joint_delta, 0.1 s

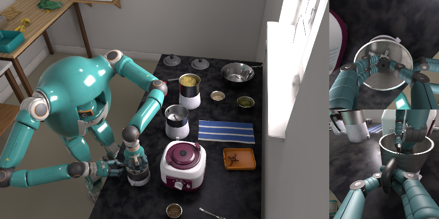R joints 43 67 -43 124 -108 19 -105, 450 -72 49, 38 83 -42, 91 -42 -1, 0, tips 0 3 141, 12 0 143, -12 -2 143. L joints 108 28 -74 79 -93 89 -50, 515 -43 82, 0 0 -100, -56 -83 0, 18, tips 0 18 145, 12 -17 146, -12 -17 146. Torso joints 402. Base. Camera 1244 -508 1244, -53 49 -69, 72 69 -6

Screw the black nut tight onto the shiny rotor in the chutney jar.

Rt500517488i500486493m500485492 L503502496500505498239485t500480491i500514495m500514495 B500500500
